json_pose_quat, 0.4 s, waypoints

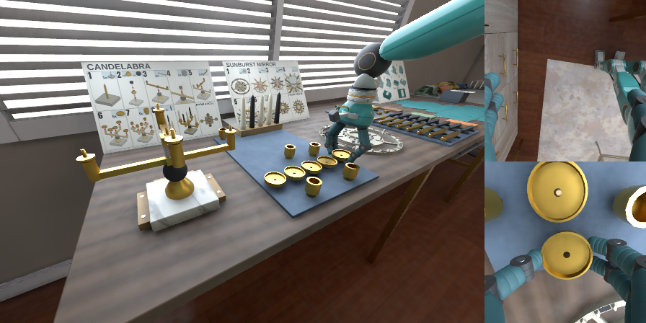R 404 -552 36, 1 1 -100, 98 -19 0, 43, tips 0 -30 145, 12 30 146, -12 30 146. L 221 468 396, 0 0 -100, 0 -100 0, 126, tips 0 75 145, 12 -74 147, -12 -74 147. Base. Head -34 30. Camera 182 -51 276, 72 -48 -50, -56 -83 0
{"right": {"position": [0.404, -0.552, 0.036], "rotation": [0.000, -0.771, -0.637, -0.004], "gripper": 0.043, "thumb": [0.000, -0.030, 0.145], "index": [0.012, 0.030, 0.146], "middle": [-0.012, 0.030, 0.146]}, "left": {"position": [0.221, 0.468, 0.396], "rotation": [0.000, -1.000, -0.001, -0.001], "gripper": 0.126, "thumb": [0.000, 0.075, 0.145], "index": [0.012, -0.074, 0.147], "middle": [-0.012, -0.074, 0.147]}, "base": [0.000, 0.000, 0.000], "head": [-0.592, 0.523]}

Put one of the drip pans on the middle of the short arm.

{"right": {"position": [0.411, -0.498, 0.078], "rotation": [0.000, -0.715, -0.700, -0.004], "gripper": 0.028, "thumb": [0.000, -0.009, 0.138], "index": [0.012, 0.012, 0.142], "middle": [-0.012, 0.011, 0.142]}}
